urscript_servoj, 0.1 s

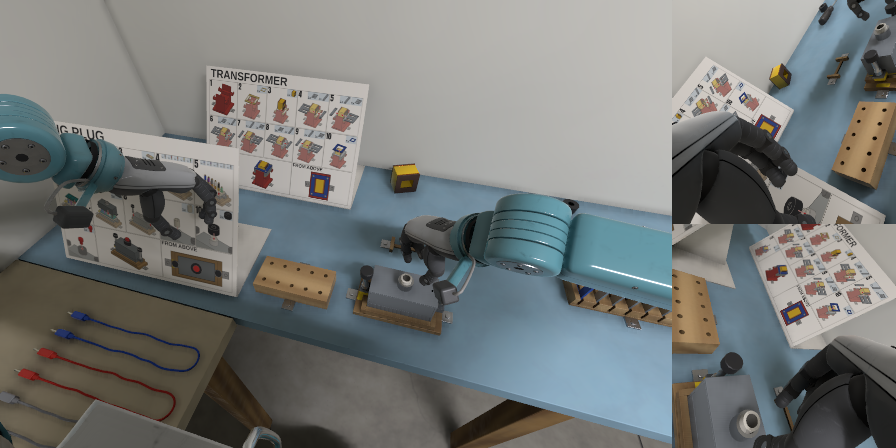R joints 78 34 -88 118 46 -64 50, 436 -34 146, 2 0 -100, 77 64 2, 18, tips 15 24 124, 15 70 125, 7 43 74. L joints 108 93 -107 130 82 -51 9, 380 334 209, 0 0 -100, -86 50 0, 37, tips 15 -21 124, 24 -73 125, 7 -73 125. Torso joints 381. Base. Head 15 48. Camera 121 21 576, 65 17 -74, 26 -97 0
servoj([1.3621, 0.5948, -1.5381, 2.0574, 0.8015, -1.1177, 0.8800]) # right
rq_move(207) # right
set_thumb([0.015, 0.024, 0.124]) # right
set_index([0.015, 0.070, 0.125]) # right
set_middle([0.007, 0.043, 0.074]) # right
servoj([1.8839, 1.6297, -1.8650, 2.2713, 1.4339, -0.8980, 0.1509]) # left
rq_move(156) # left
set_thumb([0.015, -0.021, 0.124]) # left
set_index([0.024, -0.073, 0.125]) # left
set_middle([0.007, -0.073, 0.125]) # left
set_torso([0.381])
set_base([0.000, 0.000, 0.0000])
set_head([0.2630, 0.8377])

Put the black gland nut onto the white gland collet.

servoj([1.3913, 0.7400, -1.5370, 2.1600, 0.8396, -1.1033, 0.8701]) # right
rq_move(206) # right
set_index([0.015, 0.069, 0.125]) # right
servoj([1.8846, 1.6296, -1.8642, 2.2733, 1.4327, -0.8996, 0.1535]) # left
set_thumb([0.015, -0.020, 0.124]) # left
set_base([0.000, 0.000, 0.0001])
